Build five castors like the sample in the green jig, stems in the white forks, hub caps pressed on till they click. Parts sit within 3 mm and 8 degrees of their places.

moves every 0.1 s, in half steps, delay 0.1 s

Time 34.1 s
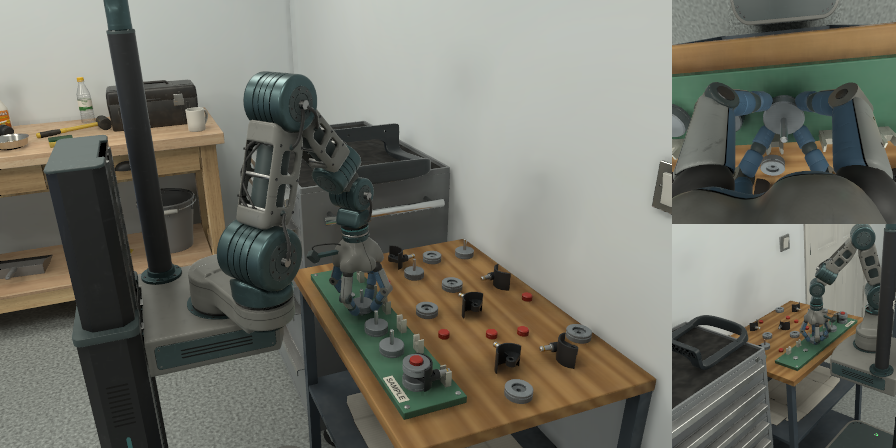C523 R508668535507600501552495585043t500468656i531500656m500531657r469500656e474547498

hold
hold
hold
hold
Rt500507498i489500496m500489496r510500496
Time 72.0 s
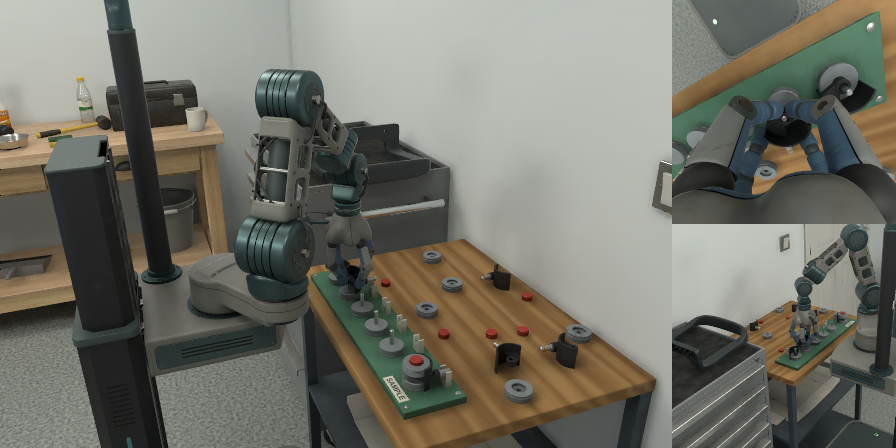C523 R502661554499600499579501561032t500486658i516500659m500537658r464500658e477548506

R500510500
R500512500
R500512500
R500512500
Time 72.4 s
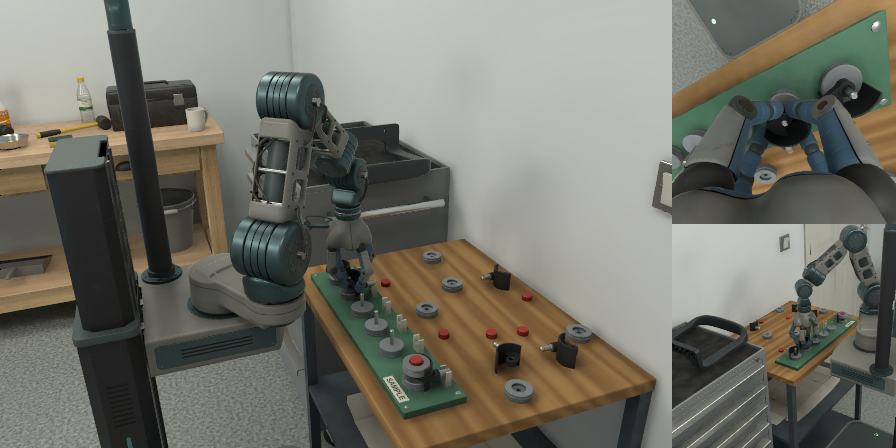C523 R501663554499600500579501561032t500486658i516500659m500537658r464500658e477549507

R500510500
hold
hold
Rt500491498i507500500m500508500r490500500
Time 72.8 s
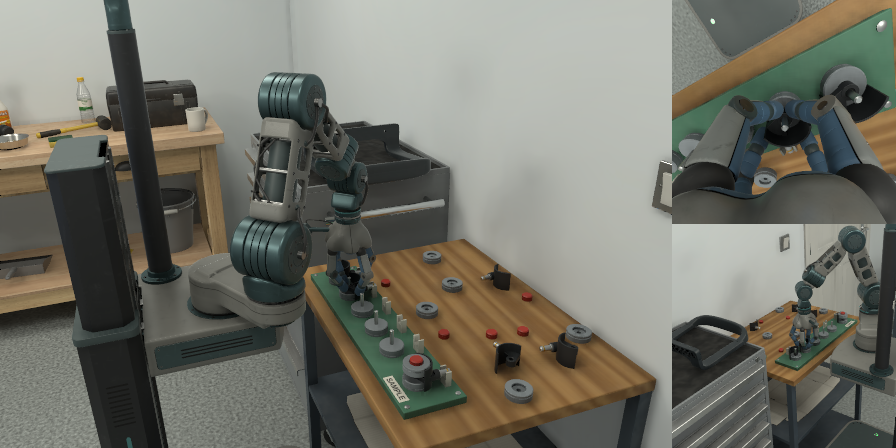C523 R501665554499600500579501561032t500486658i516500659m500537658r464500658e478549509

Rm500510500r491500500
Rt500491498r492500499
Rt500489500i507500500m500507500r493500500
Rt500494501i508500500m500501500r498500500
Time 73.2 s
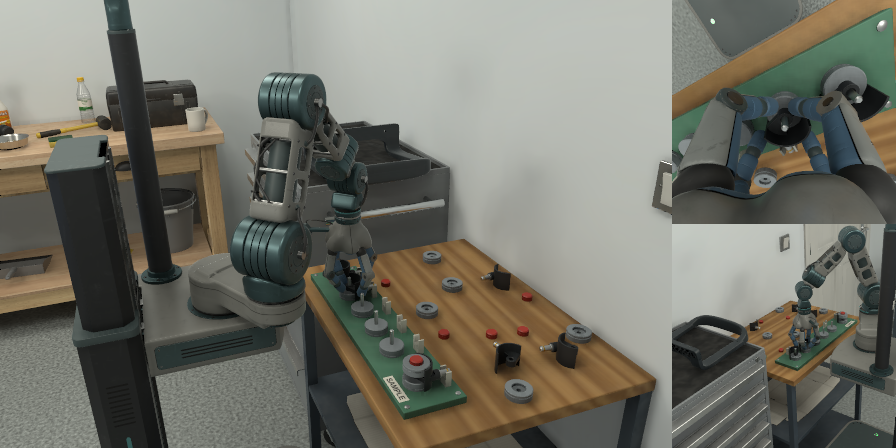C523 R501665554499600500579501561048t500478656i520500658m500545658r456500658e478549509

Rt500497502i507500501m500498500
Rt500502501i501500500r501500500
Rt500503501i498500500
Rt500503500i497500499m500500499
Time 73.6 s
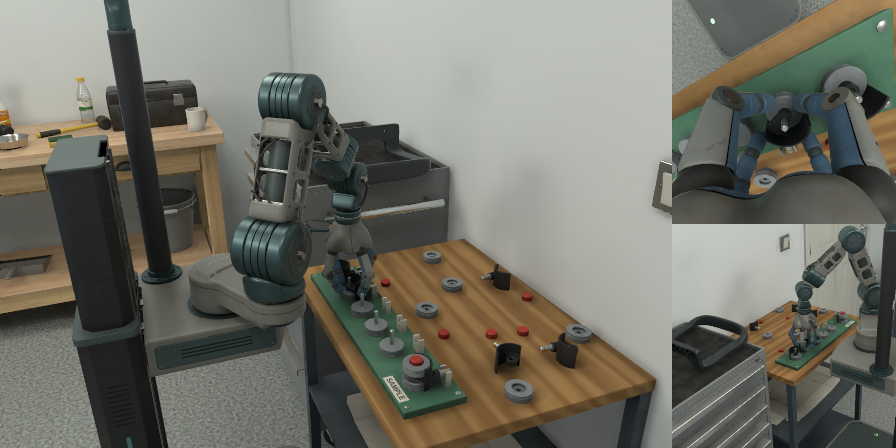C523 R501665554500600500579501561053t500473658i527500659m500545658r454500658e478549509

Rt500502500
hold
hold
R500482500
R502462498
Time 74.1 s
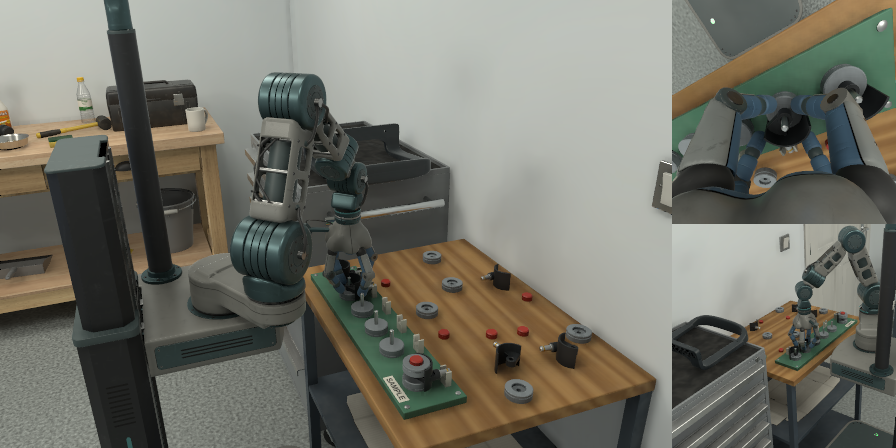C523 R501665554499600500579501561051t500475658i524500658m500545657r454500658e478549509

R514446488500494500500
R529442472500486500500
R548452453500476500500
R565468438500464500500
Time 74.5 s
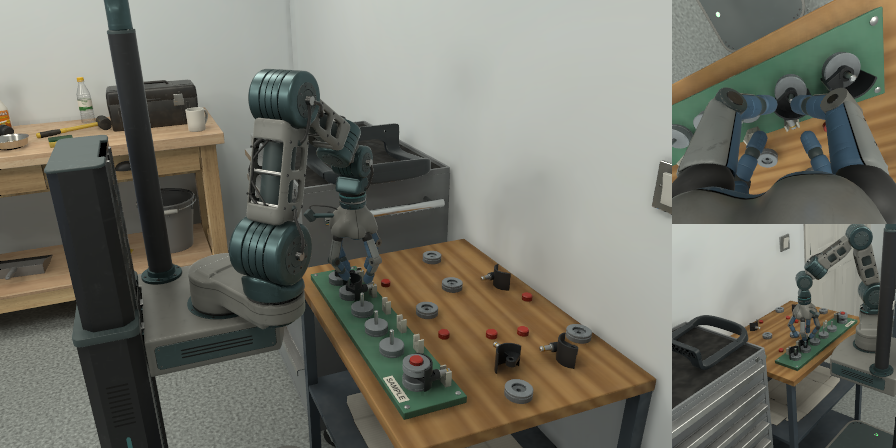C523 R506654550500600500575500567051t500475658i524500658m500545657r454500658e475547501

R574484431500456500500
R576496429500452500500
R576502429498448500500
R574504429498444498500
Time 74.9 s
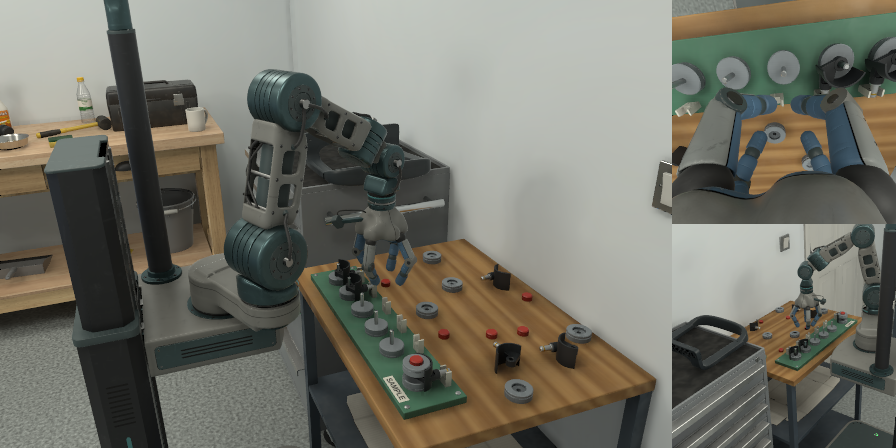C523 R521651535499600500550500587051t500475658i524500658m500545657r454500658e476546495

R574506431500442498500
R574506431500442498500
R574506431498442498500
R572506433498440498500
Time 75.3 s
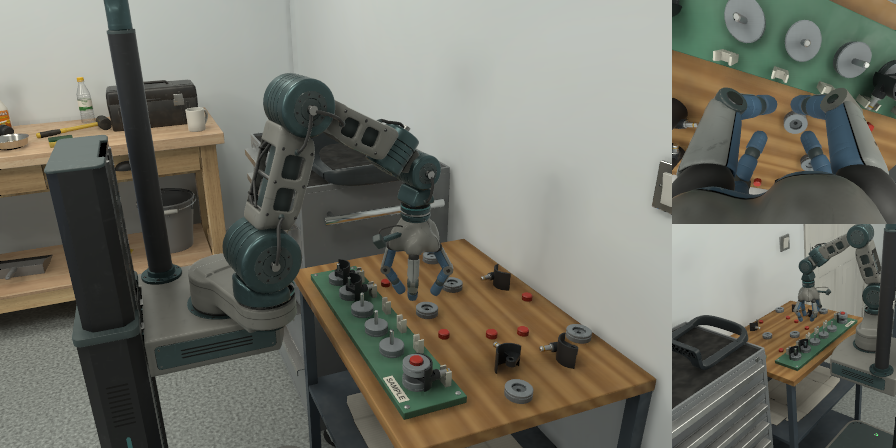C523 R537652520499600500510500600051t500475658i524500658m500545657r454500658e482548493

R572506433500440498500
R574506431500442498500
R574506429500444498500
R576508431498444498500e548532479
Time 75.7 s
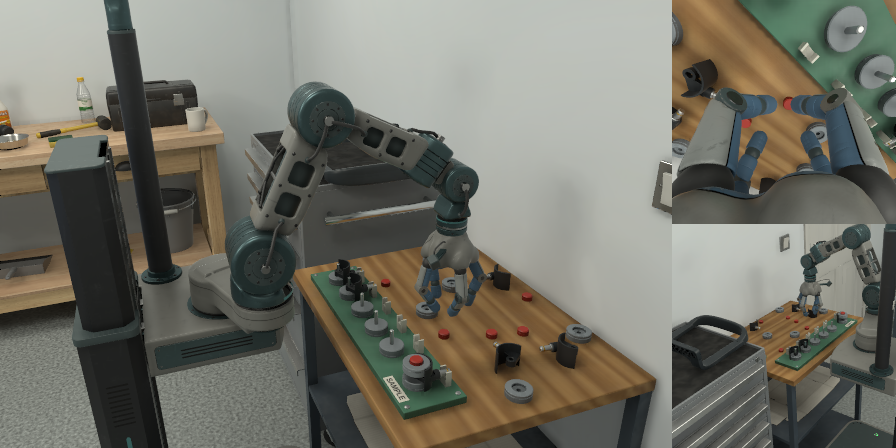C523 R552653505499600501467499594051t500475658i524500658m500545657r454500658e490551490

R576510431498446498500
R574512429500450498500
R574516433500458498500
R567520440498464498500
